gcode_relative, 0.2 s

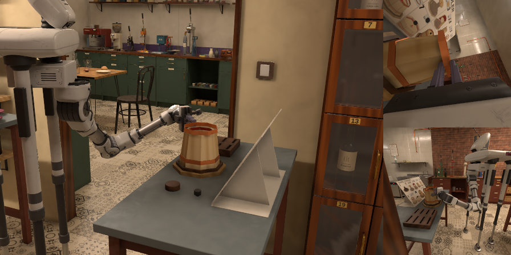R 720 74 173, 28 -96 3, 0 3 100, 16. Base. Camera 562 -1429 587, 10 96 -27, 100 -9 3

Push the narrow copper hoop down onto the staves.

G91 G1 X4.9 Y1.2 Z1.2 A0.1 B0.0 C-3.6 S0.2
